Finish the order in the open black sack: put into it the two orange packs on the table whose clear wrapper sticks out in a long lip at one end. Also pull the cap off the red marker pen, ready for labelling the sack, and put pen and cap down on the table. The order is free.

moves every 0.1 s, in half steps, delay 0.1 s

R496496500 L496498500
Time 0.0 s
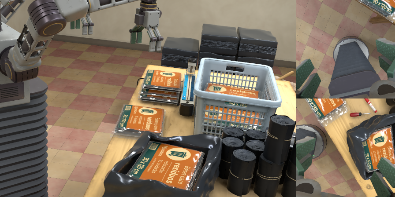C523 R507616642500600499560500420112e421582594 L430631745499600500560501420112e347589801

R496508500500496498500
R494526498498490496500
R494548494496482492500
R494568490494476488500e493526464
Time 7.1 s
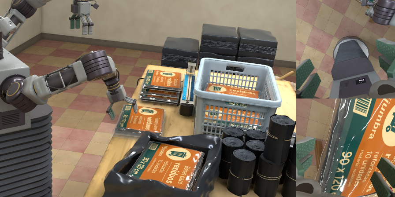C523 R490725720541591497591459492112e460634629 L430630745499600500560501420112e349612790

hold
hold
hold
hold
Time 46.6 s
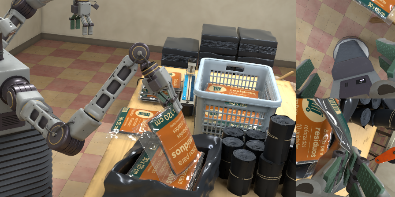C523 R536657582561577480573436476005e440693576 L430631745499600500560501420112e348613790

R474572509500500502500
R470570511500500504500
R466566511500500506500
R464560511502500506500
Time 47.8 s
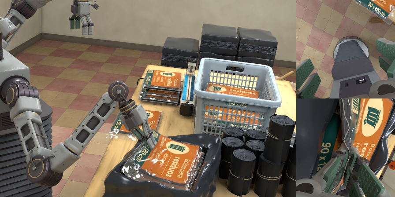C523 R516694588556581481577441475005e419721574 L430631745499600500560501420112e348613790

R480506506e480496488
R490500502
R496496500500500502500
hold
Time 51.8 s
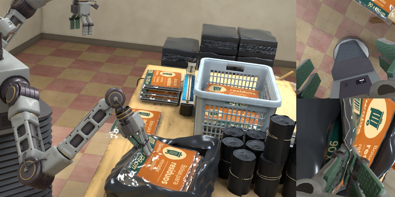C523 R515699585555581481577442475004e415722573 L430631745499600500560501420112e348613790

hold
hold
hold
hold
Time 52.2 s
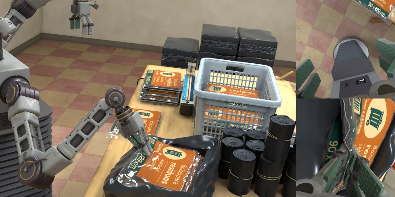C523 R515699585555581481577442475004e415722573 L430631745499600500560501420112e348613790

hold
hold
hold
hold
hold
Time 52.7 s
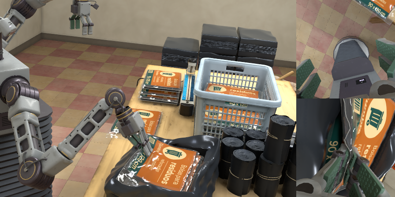C523 R515699585555581481577442475004e415722573 L430631745499600500560501420112e348613790

hold
hold
hold
hold
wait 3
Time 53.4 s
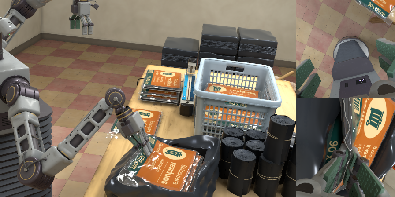C523 R515699585555581481577442475004e415722573 L430631745499600500560501420112e348613790

hold
hold
hold
hold
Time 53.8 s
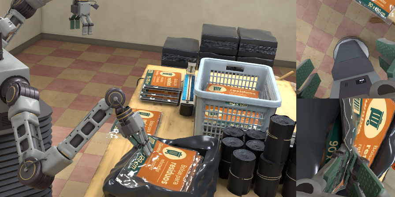C523 R515699585555581481577442475004e415722573 L430631745499600500560501420112e348613790

hold
hold
hold
hold
hold
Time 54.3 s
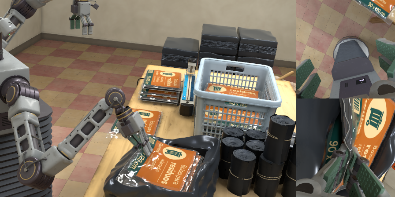C523 R515699585555581481577442475004e415722573 L430631745499600500560501420112e348613790

hold
hold
hold
hold
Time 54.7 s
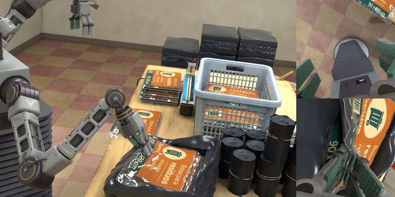C523 R515699585555581481577442475004e415722573 L430631745499600500560501420112e348613790

hold
hold
hold
hold
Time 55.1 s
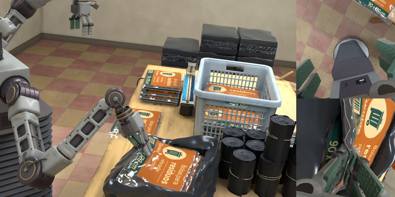C523 R515699585555581481577442475004e415722573 L430631745499600500560501420112e348613790

hold
hold
hold
hold
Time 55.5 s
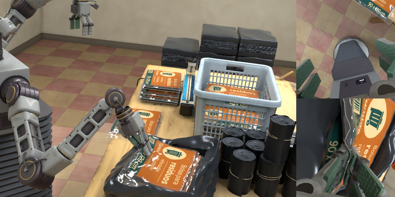C523 R515699585555581481577442475004e415722573 L430631745499600500560501420112e348613790

hold
hold
hold
hold
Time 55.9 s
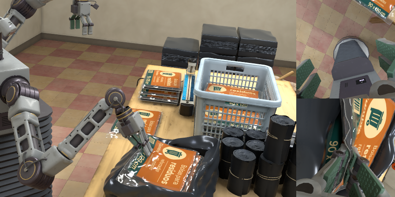C523 R515699585555581481577442475004e415722573 L430631745499600500560501420112e348613790

hold
hold
hold
hold
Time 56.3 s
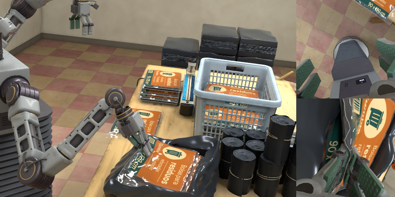C523 R515699585555581481577442475004e415722573 L430631745499600500560501420112e348613790

hold
hold
hold
hold
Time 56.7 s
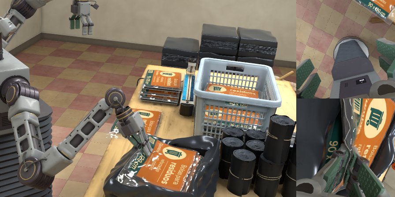C523 R515699585555581481577442475004e415722573 L430631745499600500560501420112e348613790

hold
hold
hold
hold
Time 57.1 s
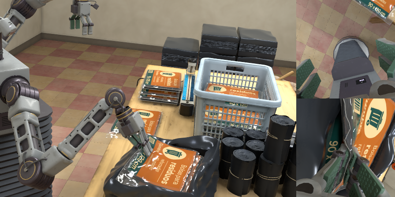C523 R515699585555581481577442475004e415722573 L430631745499600500560501420112e348613790

hold
hold
hold
hold
hold
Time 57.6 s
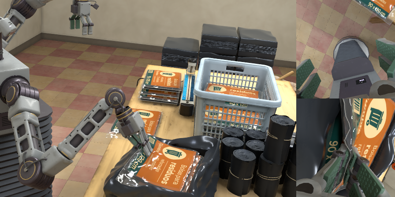C523 R515699585555581481577442475004e415722573 L430631745499600500560501420112e348613790

hold
hold
hold
hold
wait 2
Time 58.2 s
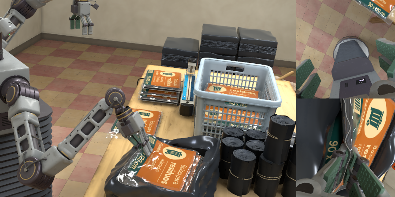C523 R515699585555581481577442475004e415722573 L430631745499600500560501420112e348613790

hold
hold
hold
hold
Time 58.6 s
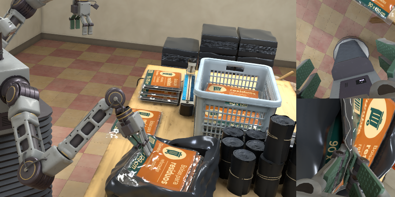C523 R515699585555581481577442475004e415722573 L430631745499600500560501420112e348613790

hold
hold
hold
hold
hold
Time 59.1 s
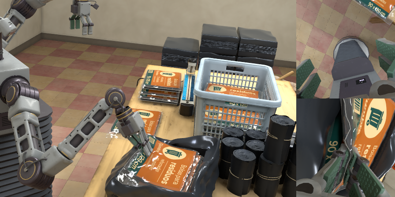C523 R515699585555581481577442475004e415722573 L430631745499600500560501420112e348613790

hold
hold
hold
hold
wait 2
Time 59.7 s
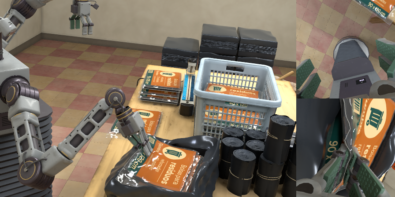C523 R515699585555581481577442475004e415722573 L430631745499600500560501420112e348613790

hold
hold
hold
hold
hold
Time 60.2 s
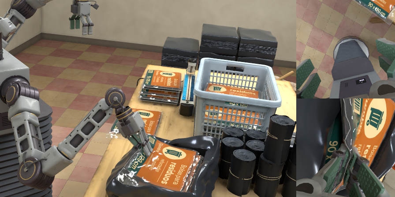C523 R515699585555581481577442475004e415722573 L430631745499600500560501420112e348613790

hold
hold
hold
hold
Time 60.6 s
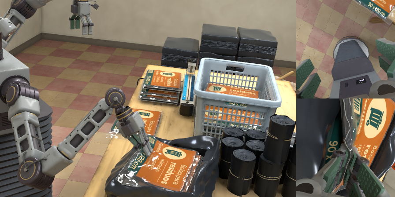C523 R515699585555581481577442475004e415722573 L430631745499600500560501420112e348613790

hold
hold
hold
R496496500500500500529
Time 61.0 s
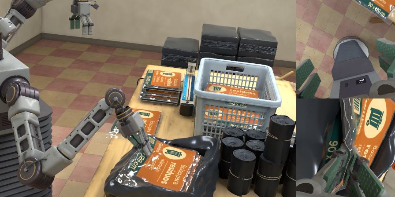C523 R515699585555581481577442475004e415722573 L430631745499600500560501420112e348613790

hold
hold
R498496500
hold
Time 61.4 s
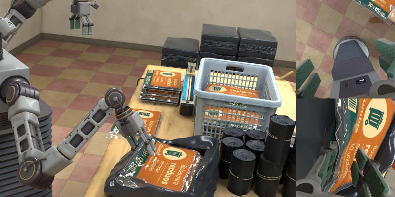C523 R515699585555581481577442475035e415722573 L430631745499600500560501420112e348613790

R492488502
R482472504e500484490
R472456509e495468478
R468446515e493454470
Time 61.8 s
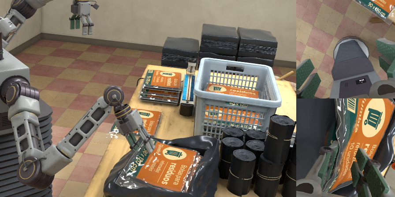C523 R512694586555581481577441475035e415719571 L430631745499600500560501420112e348613790

R471436523e501442470
R481424530e515430474
R493422538e528424479
R503426540e538430491
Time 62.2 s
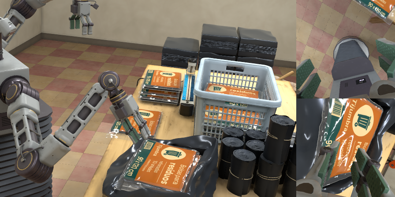C523 R508680592556581481577441475035e417706566 L430631745499600500560501420112e348613790

R505440534
R503454526
R500474514
R498486506
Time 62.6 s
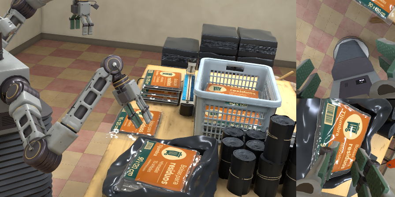C523 R510671597555581481577442475035e424698566 L430631745499600500560501420112e348613790

hold
hold
hold
hold
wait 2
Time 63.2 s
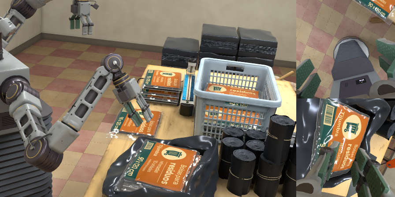C523 R510671597555581481577442475035e424698567 L430631745499600500560501420112e348613790

hold
hold
hold
hold
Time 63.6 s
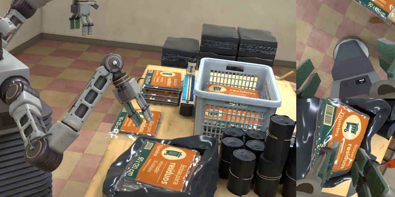C523 R510671597555581481577442475035e424698567 L430631745499600500560501420112e348613790

hold
hold
hold
hold
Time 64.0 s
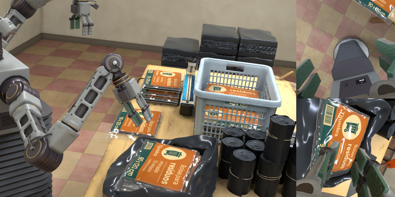C523 R510671597555581481577442475035e424698567 L430631745499600500560501420112e348613790

hold
hold
hold
hold
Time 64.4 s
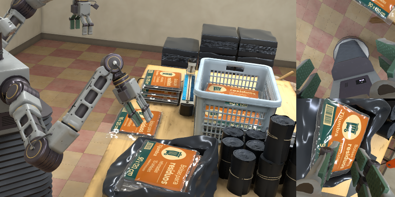C523 R510671597555581481577442475035e424698567 L430631745499600500560501420112e348613790

hold
hold
hold
hold
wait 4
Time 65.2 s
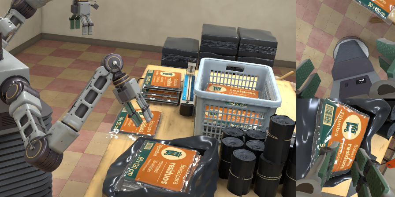C523 R510671597555581481577442475035e424698567 L430631745499600500560501420112e348613790

hold
hold
hold
hold
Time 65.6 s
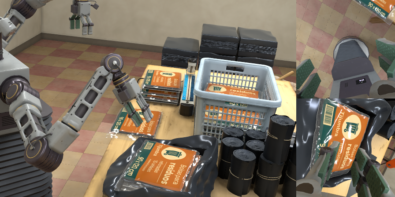C523 R510671597555581481577442475035e424698567 L430631745499600500560501420112e348613790

hold
hold
hold
hold
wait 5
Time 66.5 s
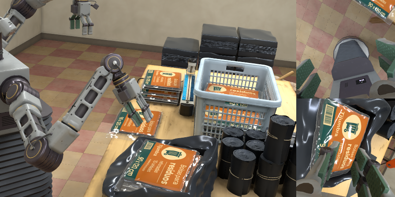C523 R510671597555581481577442475035e424698567 L430631745499600500560501420112e348613790

hold
hold
hold
hold
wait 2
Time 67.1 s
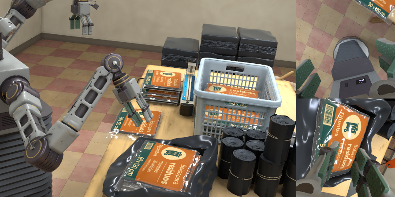C523 R510671597555581481577442475035e424698567 L430631745499600500560501420112e348613790

hold
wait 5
R494500518500498498540
R491502540500498498540
R488504564500496498540
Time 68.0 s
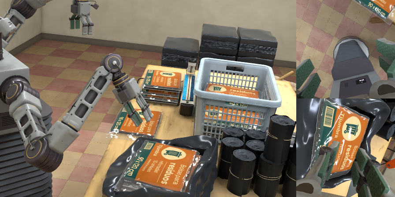C523 R509672601556581482577441476048e424698567 L430631745499600501560501420112e348613790

R484506582500496498540
R482510598500494498540
R481512607500494498526
R479514609500494498500
